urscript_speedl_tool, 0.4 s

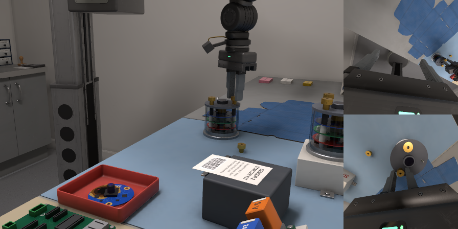R 176 190 920, 0 100 0, -46 0 89, 26. L 355 -118 1330, 0 100 0, -18 0 -98, 110. Base. Camera 1130, 0 26 97, 100 -1 0

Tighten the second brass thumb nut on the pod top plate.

speedl(in_tool([0.000, 0.000, 0.000, -0.01, 0.00, -2.25]), a=5) # right
rq_move(195) # right
speedl(in_tool([0.000, 0.000, 0.000, 0.00, 0.00, 0.00]), a=5) # left
rq_move(0) # left
set_base([0.000, 0.000, 0.000])
